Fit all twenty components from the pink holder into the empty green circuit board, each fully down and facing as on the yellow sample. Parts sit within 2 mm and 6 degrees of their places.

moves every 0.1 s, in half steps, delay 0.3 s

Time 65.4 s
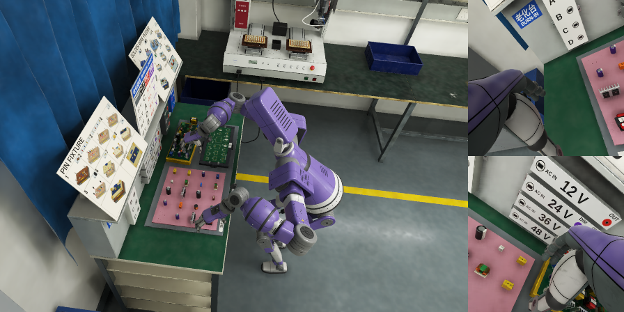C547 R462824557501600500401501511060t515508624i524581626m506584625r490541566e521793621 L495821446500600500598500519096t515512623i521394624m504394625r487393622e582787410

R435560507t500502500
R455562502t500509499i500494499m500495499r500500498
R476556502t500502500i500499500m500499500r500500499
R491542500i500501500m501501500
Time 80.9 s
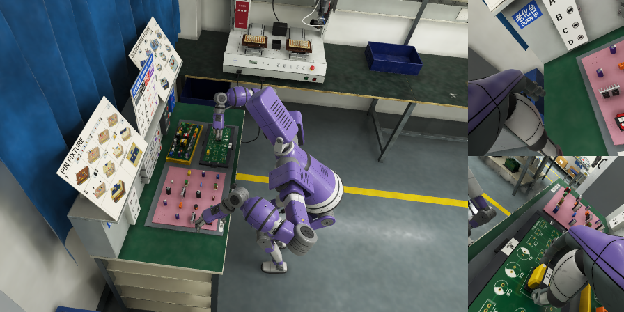C547 R500853618496600499493498400040t515518624i524572625m506575626r490542556e571808659 L495821446500600500598500519096t515512623i521394624m504394625r487393622e582787410

R500504500
R500502500
R503502501
hold
R503502501t502511499i500496500m500493498r500501500
R503500501499500503500
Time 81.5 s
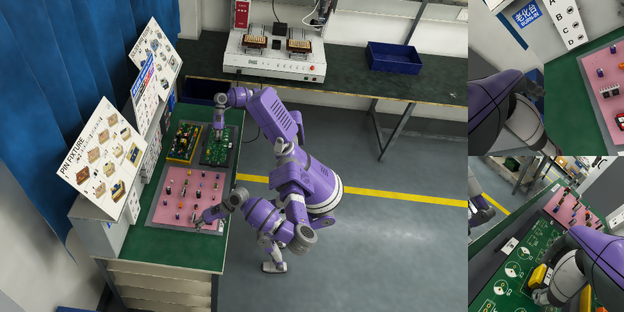C547 R500854618496600499493498400040t515518624i524571625m506574625r490542556e571809659 L495821446500600500598500519096t515512623i521394624m504394625r487393622e582787410

R502500499
R500502500
R497504499
R498504501
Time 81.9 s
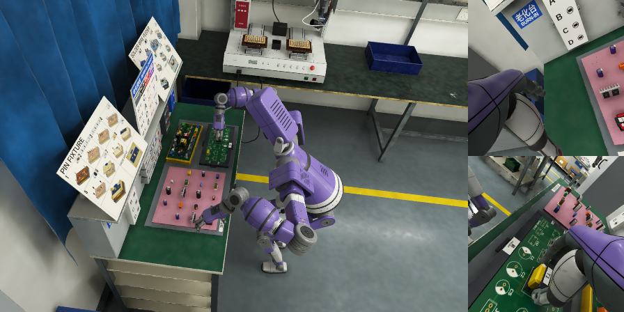C547 R500854618495600498493498400040t515518624i524572626m506574625r490543556e572808659 L495821446500600500598500519096t515512623i521394624m504394625r487393622e582787410

R500504500
hold
hold
Rt500506499i500498499m500496499
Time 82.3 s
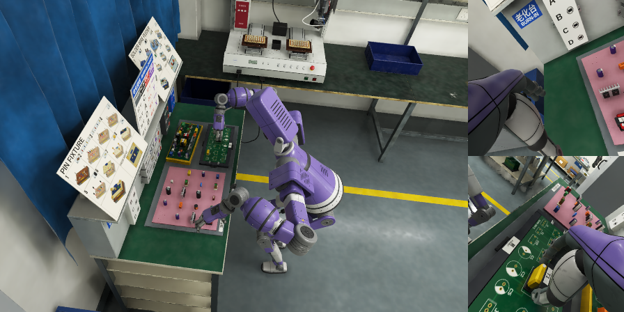C547 R500855618495600498493498400040t516518625i524572626m506574625r490543556e572809659 L495821446500600500598500519096t515512623i521394624m504394625r487393622e582787410

Rt501500500i500500501m500499500
Rt500499500i500501500m500501500
Rt500498500i500502500m500502500
Rt500498500i500502500m500502500
Rt500497500i500503500m500503500
Rt500496500i500508500m500505500r500498504
Rt500497500r500499505
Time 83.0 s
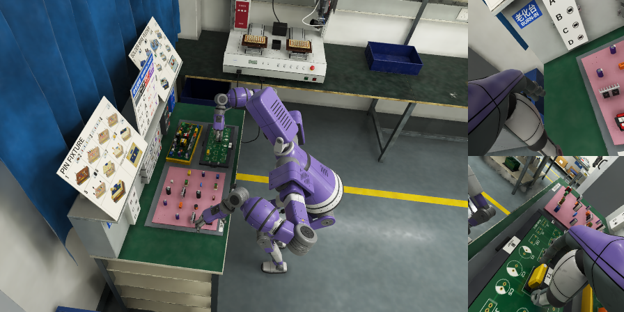C547 R500855618495600498493498400045t515516625i524574626m506577626r490543556e572809659 L495821446500600500598500519096t515512623i521394624m504394625r487393622e582787410

Rr500499505
Rr500499505
R500486500r500499505
R500460500r500499504
R500440500
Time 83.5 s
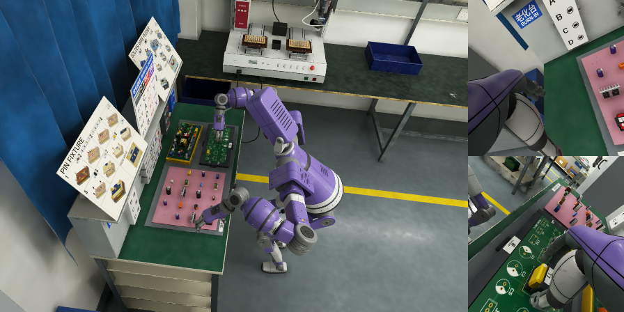C547 R500855618495600498493498400054t515512625i524581626m506581626r490542561e572809659 L495821446500600500598500519096t515512623i521394624m504394625r487393622e582787410

R500434500t500501500
R500450500i500499500
R500474500
hold
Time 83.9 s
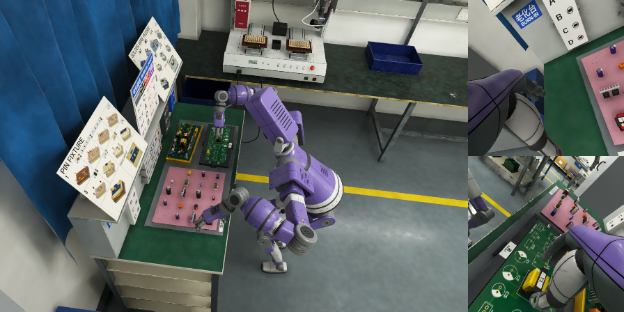C547 R500848618495600498493498400055t515512625i524582626m506581626r490540566e571807659 L495821446500600500598500519096t515512623i521394624m504394625r487393622e582787410

hold
hold
B500502500
B499505500
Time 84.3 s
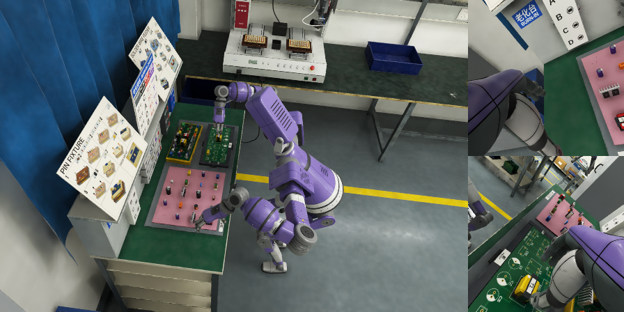C547 R500841618495600498493498400054t515513625i524581626m506581626r490540566e571806659 L495821446500600500598500519096t515512623i521394624m504394625r487393622e582787410

B498510500
B497516500
B496522500
B496526500
B495530500
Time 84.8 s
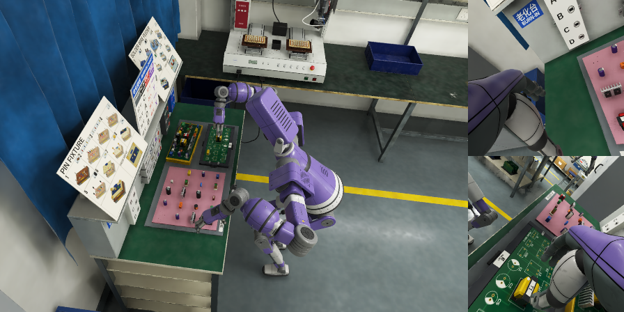C547 R500841617495600498493498400054t515513625i524581626m506581626r490540566e571806657 L495821444500600500598500519096t515512623i521394624m504394625r487393622e583787408

B494533500
B494535500
B494537500
B494537500
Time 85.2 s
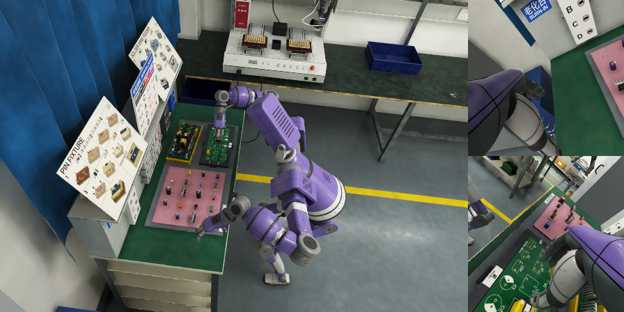C547 R501841606495600498493498400054t515513625i524581626m506581626r490540566e572806646 L496821434500600500598500519096t515512623i521394624m504394625r487393622e584787398

B494537500
B494535500
B494534500
B495531500
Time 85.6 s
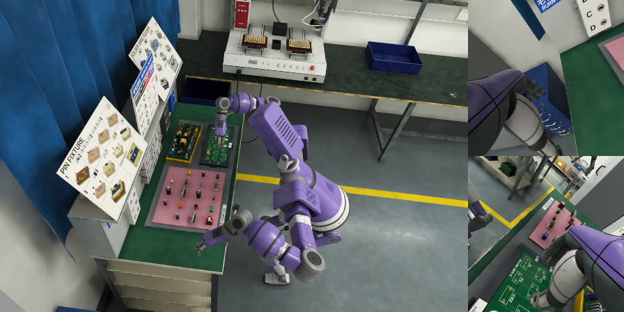C547 R503841590495600498493498400054t515513625i524581626m506581626r490540566e573806631 L498821418500600500598500519096t515512623i521394624m504394625r487393622e585787382

B496527500
B496523500
B497518500
B498513500
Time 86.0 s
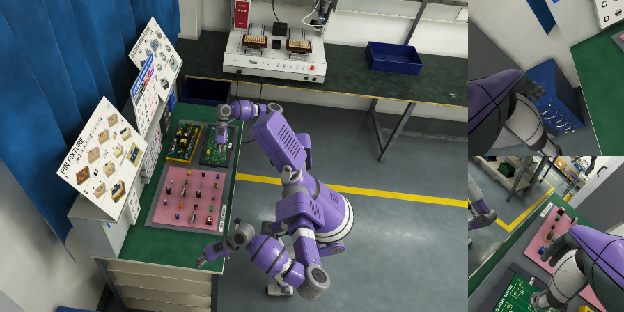C547 R504841575495600498493498400054t515513625i524581626m506581626r490540566e575806616 L499821403500600500598500519096t515512623i521394624m504394625r487393622e586787367

B499507500
hold
hold
hold
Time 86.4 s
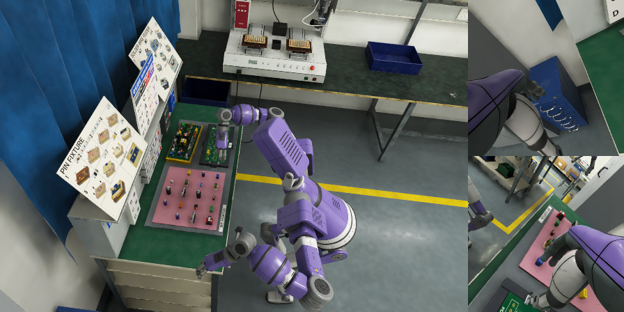C547 R505841567495600498493498400054t515513625i524581626m506581626r490540566e575806608 L500821395500600501598500519096t515512623i521394624m504394625r487393622e587787359

hold
hold
R489498485500506500500t500504500i500495500m500495500
R475496468500514500500t500510500i500490500m500490500
